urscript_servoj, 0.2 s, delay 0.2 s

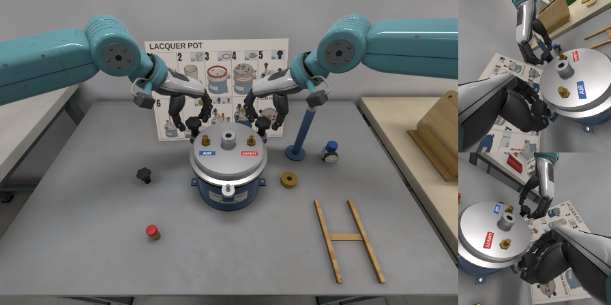R joints 115 36 -107 97 99 -43 2, 558 -84 945, 0 0 -100, 55 83 0, 43, tips 15 18 125, 21 76 125, 4 76 125. L joints 101 38 -88 99 85 -56 9, 557 86 943, -1 1 -100, -60 80 1, 43, tips 15 -18 124, 21 -76 125, 4 -76 125. Torso joints 231. Base. Head 0 50. Camera 177 0 1280, 64 0 -77, 0 -100 0
servoj([2.0140, 0.6354, -1.8739, 1.6926, 1.7314, -0.7536, 0.0353]) # right
rq_move(140) # right
set_thumb([0.015, 0.018, 0.125]) # right
set_index([0.021, 0.076, 0.125]) # right
set_middle([0.004, 0.076, 0.125]) # right
servoj([1.7678, 0.6667, -1.5359, 1.7213, 1.4822, -0.9759, 0.1587]) # left
rq_move(141) # left
set_thumb([0.015, -0.018, 0.124]) # left
set_index([0.021, -0.076, 0.125]) # left
set_middle([0.004, -0.076, 0.125]) # left
set_torso([0.231])
set_base([0.000, 0.000, 0.0000])
set_head([-0.0017, 0.8740])

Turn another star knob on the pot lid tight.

servoj([1.8111, 0.4981, -1.6084, 1.2754, 2.1533, -1.2059, -1.0385]) # right
servoj([1.7767, 0.5798, -1.5487, 1.8832, 1.0020, -1.3162, 1.1731]) # left
set_middle([0.004, -0.075, 0.125]) # left
